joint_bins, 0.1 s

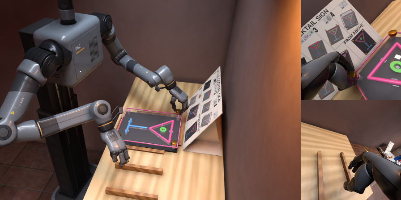R joints -7 61 -38 139 1 -88 93, 402 -261 142, 0 2 -100, 83 -56 -1, 38, tips 17 19 123, 26 74 124, 6 74 125, -13 40 66. L joints -2 33 -26 114 9 -64 35, 512 219 77, -1 0 -100, -100 5 1, 17, tips 17 -29 124, 25 -64 125, 6 -63 124, -14 -42 56. Torso joints 814. Base. Camera 798 -937 1006, -29 75 -59, 93 37 1

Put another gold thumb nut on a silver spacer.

128 128 128 128 128 128 128 101 128 128 128 128 128 128 128 128 128 128 128 128 128 128 128 128 128 129 128 8 128 128 128 128 128 128 128 128 128 128 128 128 128 128 128 128
